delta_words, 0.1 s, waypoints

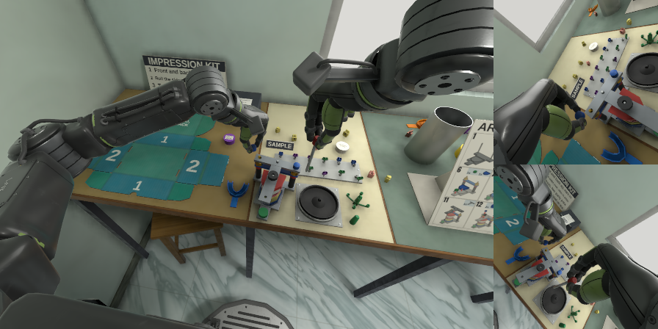R 125 265 280, 0 100 0, -18 0 98, 5, tips 15 35 124, 23 55 126, 6 56 125, -10 43 56, -22 42 51. L 16 405 398, -1 100 0, -71 0 -70, 4, tips 18 -34 124, 16 -61 126, 7 -45 63, -10 -43 56, -22 -42 50. Base. Camera 559, 0 77 64, 100 0 0

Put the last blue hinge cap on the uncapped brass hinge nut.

R right 0 tipaway 0 close 5t501507498i500495499m500497499r500500500l501499501 L right 19 down 20 away 3 cw 2 close 4t500488496i501513496m500500500r500500500l501501500 B500500500
